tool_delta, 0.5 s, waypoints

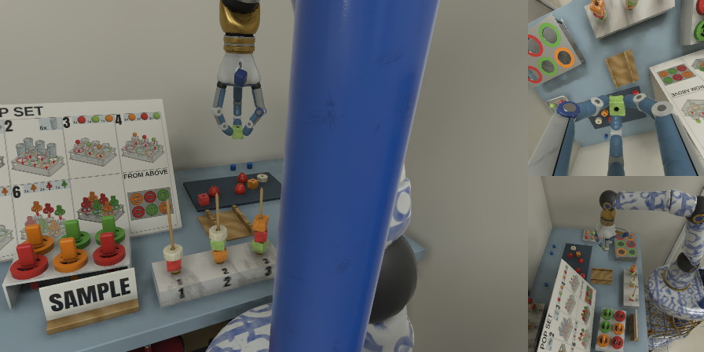R -44 201 718, 1 100 1, -91 0 41, 22, tips 0 -19 147, 18 10 146, -15 9 146. Base. Camera 438, 2 40 92, 100 -5 0

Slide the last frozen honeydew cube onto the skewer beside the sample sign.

R692501500500500500485t500503499i497496498m501500500
